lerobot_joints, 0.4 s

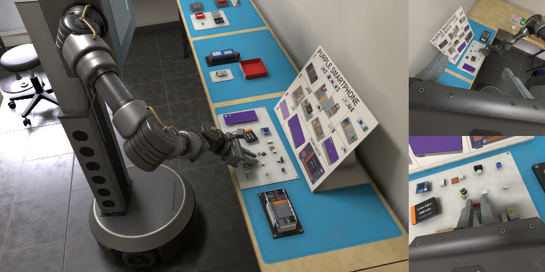R joints 62 53 -117 107 15 -44 -92, 547 -304 19, 75 14 -65, 17 -99 -2, 16. L joints 127 37 -60 127 -72 21 -40, 395 69 602, 38 -65 -66, -89 -46 -6, 110. Torso joints 816. Base. Camera 459 -1164 958, -6 72 -69, 100 1 -7
{"right_j1.pos": 61.9, "right_j2.pos": 53.5, "right_j3.pos": -116.9, "right_j4.pos": 107.0, "right_j5.pos": 15.3, "right_j6.pos": -44.2, "right_j7.pos": -92.0, "right_grip.pos": 14, "left_j1.pos": 126.5, "left_j2.pos": 36.7, "left_j3.pos": -59.6, "left_j4.pos": 126.7, "left_j5.pos": -72.0, "left_j6.pos": 20.9, "left_j7.pos": -39.9, "left_grip.pos": 100, "t1.pos": 815.8, "forward.pos": 0.0, "left.pos": 0.0, "turn_left.pos": 0.0}

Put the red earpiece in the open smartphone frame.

{"right_j1.pos": 53.1, "right_j2.pos": 51.0, "right_j3.pos": -120.7, "right_j4.pos": 102.4, "right_j5.pos": 46.3, "right_j6.pos": -37.9, "right_j7.pos": -111.6, "right_grip.pos": 12, "left_j1.pos": 126.6, "left_j2.pos": 36.7, "left_j3.pos": -59.6, "left_j4.pos": 126.6, "left_j5.pos": -72.0, "left_j6.pos": 20.9, "left_j7.pos": -39.9, "left_grip.pos": 100, "t1.pos": 815.2, "forward.pos": 0.0, "left.pos": 0.0, "turn_left.pos": 0.0}
